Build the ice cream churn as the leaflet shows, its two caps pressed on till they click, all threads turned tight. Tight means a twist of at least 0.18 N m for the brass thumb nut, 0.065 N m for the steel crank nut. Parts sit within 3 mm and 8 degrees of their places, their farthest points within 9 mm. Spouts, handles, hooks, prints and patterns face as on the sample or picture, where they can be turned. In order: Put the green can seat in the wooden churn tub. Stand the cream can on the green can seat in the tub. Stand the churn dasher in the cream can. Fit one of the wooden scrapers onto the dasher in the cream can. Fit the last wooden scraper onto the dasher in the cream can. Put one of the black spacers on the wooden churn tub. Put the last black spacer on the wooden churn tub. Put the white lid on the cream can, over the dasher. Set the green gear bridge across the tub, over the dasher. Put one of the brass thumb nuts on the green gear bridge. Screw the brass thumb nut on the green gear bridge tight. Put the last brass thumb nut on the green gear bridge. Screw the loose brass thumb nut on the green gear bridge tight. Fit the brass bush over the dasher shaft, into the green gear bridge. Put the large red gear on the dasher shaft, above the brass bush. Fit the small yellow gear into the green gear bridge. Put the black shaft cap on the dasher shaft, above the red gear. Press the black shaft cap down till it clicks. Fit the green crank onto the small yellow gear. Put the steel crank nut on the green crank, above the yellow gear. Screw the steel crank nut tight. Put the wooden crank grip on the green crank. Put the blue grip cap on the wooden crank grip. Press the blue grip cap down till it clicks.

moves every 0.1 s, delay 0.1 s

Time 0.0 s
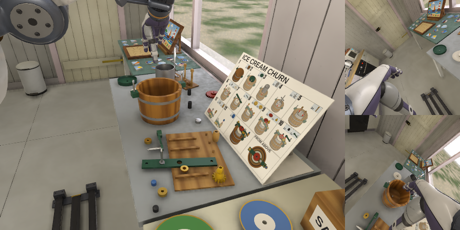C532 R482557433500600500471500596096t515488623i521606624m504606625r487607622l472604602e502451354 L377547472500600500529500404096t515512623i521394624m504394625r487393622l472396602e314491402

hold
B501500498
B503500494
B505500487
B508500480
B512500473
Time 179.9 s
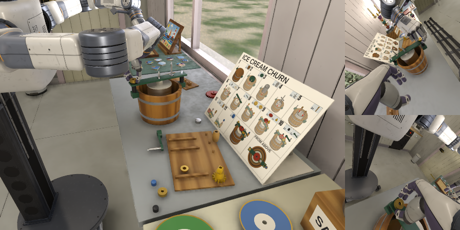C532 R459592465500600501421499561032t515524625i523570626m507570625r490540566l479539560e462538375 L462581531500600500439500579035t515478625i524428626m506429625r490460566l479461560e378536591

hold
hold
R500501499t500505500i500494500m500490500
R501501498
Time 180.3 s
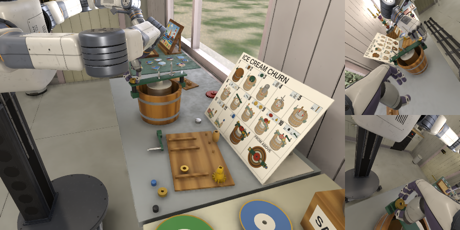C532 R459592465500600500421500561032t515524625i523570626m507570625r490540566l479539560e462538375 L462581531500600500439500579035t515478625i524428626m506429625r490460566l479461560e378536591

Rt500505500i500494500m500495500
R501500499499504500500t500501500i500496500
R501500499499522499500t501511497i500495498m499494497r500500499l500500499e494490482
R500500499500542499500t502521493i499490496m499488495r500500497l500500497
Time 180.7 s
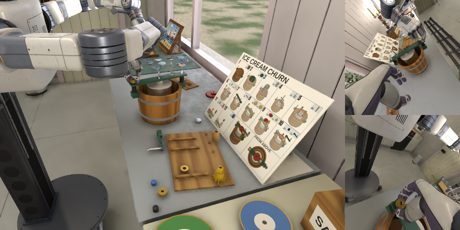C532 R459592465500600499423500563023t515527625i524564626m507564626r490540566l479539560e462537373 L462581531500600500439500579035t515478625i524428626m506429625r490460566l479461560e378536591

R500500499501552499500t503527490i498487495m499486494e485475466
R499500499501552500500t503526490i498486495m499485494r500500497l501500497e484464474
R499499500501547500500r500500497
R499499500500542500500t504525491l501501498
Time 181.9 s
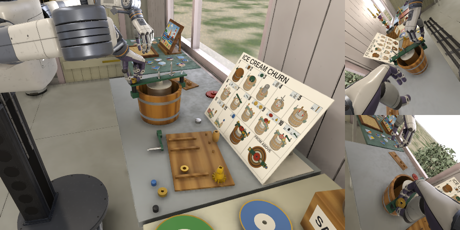C532 R459593465499600500572501569019t515530624i523564625m506563625r490541557l478541552e459527369 L462581531500600500439500579035t515478625i524428626m506429625r490460566l479461560e378536591

R499499502499557499500t503525490r499502499l500501499e515498561
R499499501500539499500
R500499501499518499500
hold
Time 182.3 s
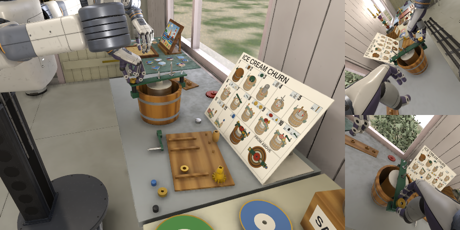C532 R459593465500600500599500515019t513530624i523564625m505563625r490543556l478542551e463526385 L462582531500600500439500579035t515478625i524428626m506429625r490460566l479461560e378535591

hold
hold
hold
hold
R500498501
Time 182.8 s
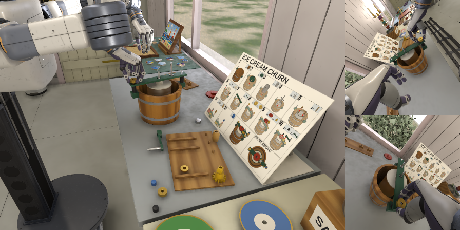C532 R459593465500600499599500513019t514529624i523563625m505562625r490543556l478542551e463526386 L462581531500600500439500579035t515478625i524428626m506429625r490460566l479461560e378536591

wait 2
R500498500t503513496i499493498m500493497
R501498499500497500500t500501500i500501500m500499500
R501499499500478500500t500498500i500502500m500502500
R501499499500458501500t500497500i500504500m500504500e490501454
R500500499500444501500t500497500i500504500m500505500
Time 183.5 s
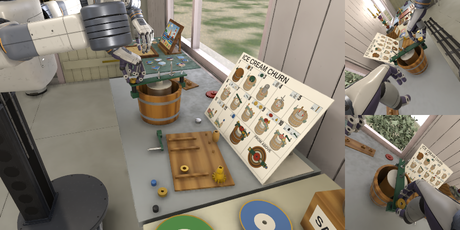C532 R460592465500600499596500529024t514526624i523565625m505564625r490543556l478542551e462527378 L462582531500600500439500579035t515478625i524428626m506429625r490460566l479461560e378536591

R500500498500443500500e483499450
R500501499500447500500i500501500m500503500e485495462
R500500500501453501500i500501500r500499502l500499501
R500500501501456501500t501499500m501501500r500498506l501498505
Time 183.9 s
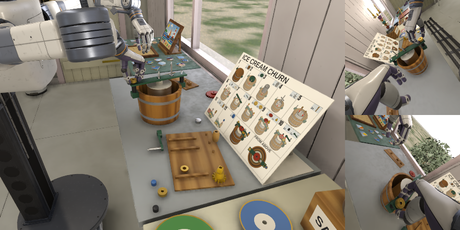C532 R460592465501600498554501584030t514524624i523569625m505569625r490543556l478542551e456525363 L462581531500600500439500579035t515478625i524428626m506429625r490460566l479461560e378535591

R500501500501459501500r500499505l501498504
R501500500501460500500t501500500r501498504l501499506e500512495
R500500500500460500500r501498504e505533499
R500500500500456500500l500499504e509552507
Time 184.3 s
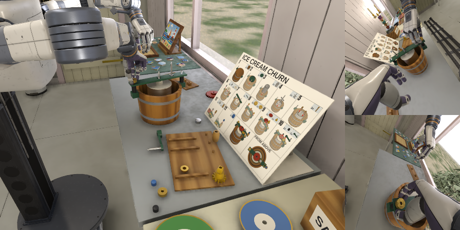C532 R460592465500600499504501600031t515524624i523569625m506569625r490540562l479540557e456530361 L462582531500600500439500579035t515478625i524428626m506429625r490460566l479461560e378536591

R500500500499451501500t500501500m500499500r500500504e510556516
R500501500500446501500t500510500i500490500m500495500
R500500500500443501500
R499500501500455500500t500504500i500498500m500495500
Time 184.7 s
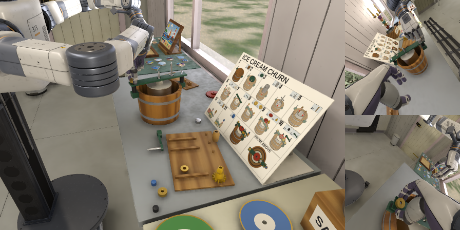C532 R460592465500600499443501582023t515528624i524566626m506567626r491540566l478539560e461546370 L462581531500600500439500579035t515478625i524428626m506429625r490460566l479461560e378536591

R500500500500475500500t500505499i500497499m500497499r500501499
R500500500500506499500t501517495i499492497m500493497r500500498l501501498
R500501499500534499500t502527490i498487496m500490495r500500497e492490474
R499500499500551499500t502529488i498486495m500488494r500500497l501501497
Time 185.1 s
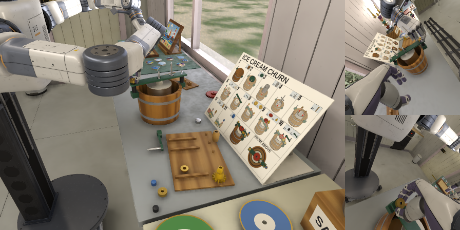C532 R460592465500600499423500564021t516529625i524564625m506564625r490540565l479539559e462548374 L462582531500600500439500579035t515478625i524428626m506429625r490460566l479461560e378536591

R499500500500554500500t502523491i498489496m499490495r500500497
R499500501501552500500t502519493i498490497m499490496r500500497l500500498
R500499501501549500500t504519493r500500497l500500498
R500499500501546500500t505519494i498492498m500491497l500500498e495490490
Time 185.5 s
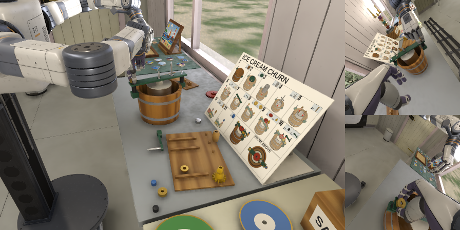C532 R459593465500600499487501599019t512530624i524563625m506565625r491540561l479540556e456540360 L462581531500600500439500579035t515478625i524428626m506429625r490460566l479461560e378536591

R501499501501536500500t506519494r499500497l500501498e498501496 Le501499500
R501499501501520500500t507520493i498491497m500489496l500501498
Rt508523492i498490496m499488495r500501498l500501498
Rt509526491i498488496m499486495r500501498l500501498
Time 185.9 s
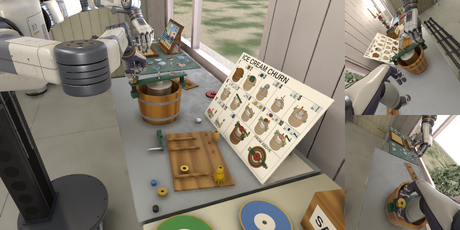C532 R459592465500600500525500597019t511530624i524563625m507566625r490540558l478541553e456541359 L462582531500600500439500579035t515478625i524428626m506429625r490460566l479461560e378536591

Rt509527490m499486494
R501499500499505500500t510527490i497488496r500501499e501503501 Le500500500
R500500500499522500500r500502499e503519506 Le500500500
R500500500499539499500e506536515
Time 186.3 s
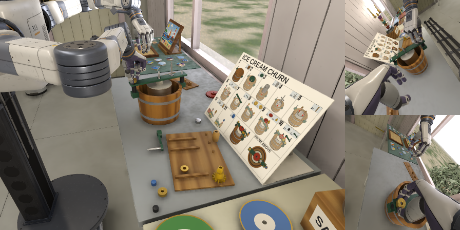C532 R459592465500600500529500596018t512531624i525563625m506565625r490541556l478542551e456543359 L462581531500600500439500579035t515478625i524428626m506429625r490460566l479461560e378536591

R500499500500537499500e506534516
R501499500501521500500
R501499500t512527489
R501499500500502500500
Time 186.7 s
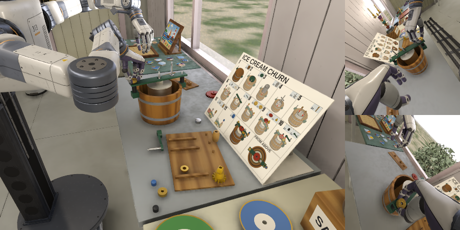C532 R459593465500600500562500578018t510531624i524562625m506565625r490543556l478542551e458552363 L462582531500600500439500579035t515478625i524428626m506429625r490460566l479461560e378536591

Rt514527489
hold
R501499500499507500500
R500500500499528500500
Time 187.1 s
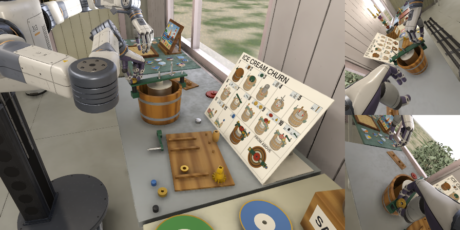C532 R459593465500600500563500578018t510531624i524562625m506565625r490543556l478542551e458552364 L462581531500600500439500579035t515478625i524428626m506429625r490460566l479461560e378536591

R500499500500542500500t515527489i497487495
R500499500500534499500
hold
Rt518527489m499485494
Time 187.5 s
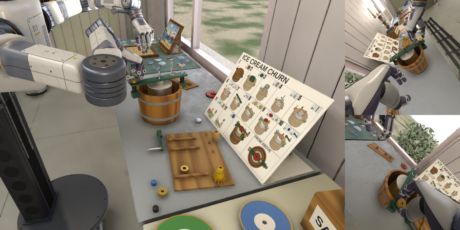C532 R459593465500600500588500548018t509531623i525562625m506566625r490543556l478542551e461553374 L462582531500600500439500579035t515478625i524428626m506429625r490460566l479461560e378536591

R501499499500502500500
hold
hold
R502499499t515525490i497488496m500487494
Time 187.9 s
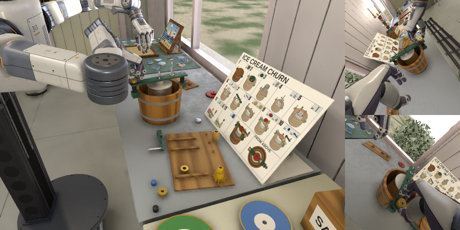C532 R459593465501600500588500547017t510531623i525562625m505565625r490543556l478542551e461553374 L462581531500600500439500579035t515478625i524428626m506429625r490460566l479461560e378536591

R503499498500497500500t509511497i498495498m500494498
R503499498499479501500t500499500i500501500m500501500
R503500499499458501500t500498500i500503500m500503500
R502500499500446501500t500496500i500505500m500505500e485490460
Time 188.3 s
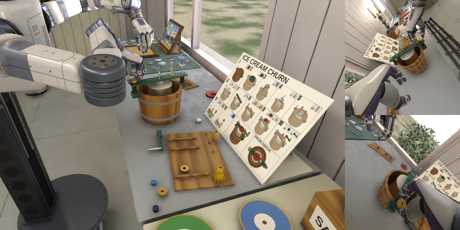C532 R459593465500600498575501567022t510528624i525563625m506567625r490543556l478542551e459552368 L462581531500600500439500579035t515478625i524428626m506429625r490460566l479461560e378536591

R501499499501445500500t502495500i499507500m500506500r500498502l500499501
R501499500501447500500t503495500m500502500r500498506l500500503
R500500501501449501500t504497500r500500505l500499503
R501500501501449501500r500500503l501497504
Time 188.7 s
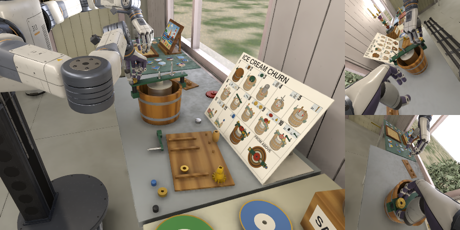C532 R460592465501600498515502599033t513523624i524570625m506571625r490541561l478541554e456550359 L462581531500600500439500579035t515478625i524428626m506429625r490460566l479461560e378536591

R500500500501448501500t502501500r500500502l501498504
R500500500501446501500t501503500i499498500m501497500r500499505l501499505
R500499501500444501500t501510500i499490500m501489500
R500499501500444501500t501510500e514506541
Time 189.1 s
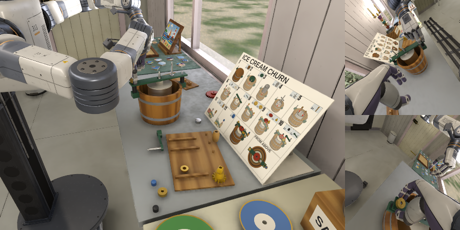C532 R460592465500600499449501586025t515527624i524567625m507566625r490540565l479539559e459553367 L462581531500600500439500579035t515478625i524428626m506429625r490460566l479461560e378536591

R500500501500458500500t501505499i500499500m500498499l500501500
Rt500516495i499494498m499495497r500500497l500500498
R499500499500512499500t499528489i498488495m499491494l500500497
R498500499500540499500t499530487i498485494m500489494e490495467
